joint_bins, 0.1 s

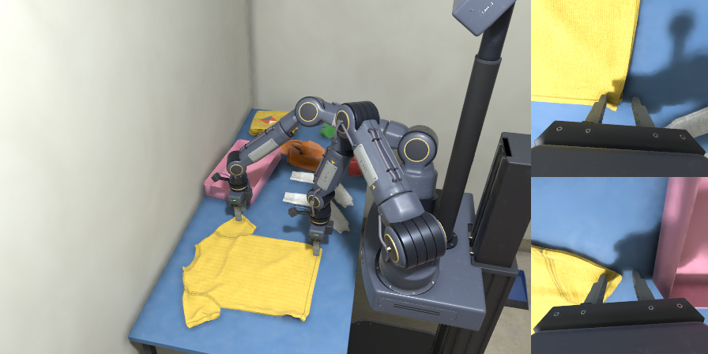R joints 6 79 7 51 -34 53 17, 631 -184 17, 0 0 -100, 0 -100 0, 46. L joints -59 79 -21 102 28 18 24, 327 -82 17, 0 0 -100, 1 -100 0, 45. Torso joints 591. Base. Camera 163 1032 1159, 23 -76 -60, -96 -27 -3

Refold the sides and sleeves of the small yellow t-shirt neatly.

128 128 128 128 128 128 128 106 128 129 128 128 128 128 128 105 128 128 128 128
